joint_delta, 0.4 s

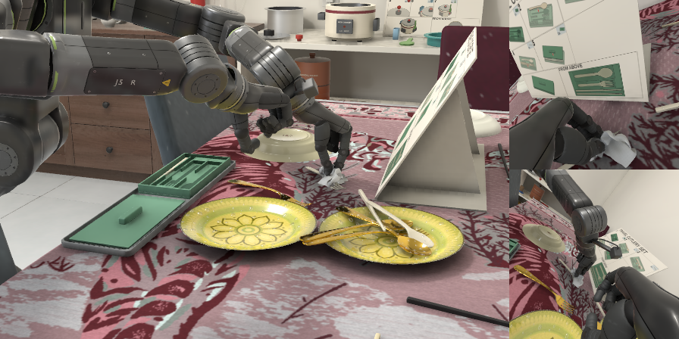R joints 73 80 -78 114 114 -30 -38, 461 -254 887, 21 27 -94, 58 74 34, 9, tips 18 30 106, 18 64 108, 7 44 74, -10 41 66, -22 39 60. L joints 80 0 -91 69 38 -82 102, 589 -65 780, 5 -11 -99, -91 -41 0, 0, tips 16 -39 125, 24 -50 126, 6 -48 126, -10 -43 56, -22 -42 51. Torso joints 227. Base. Camera 479 -1302 1197, -3 95 -32, 100 3 -1

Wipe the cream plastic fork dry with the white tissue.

R500500500500501500499499t500500499i500500500m500500499r500500500l500500500 L488466498441490525491500t500488496i498507497m500506497r500499500l501501500 B500500500
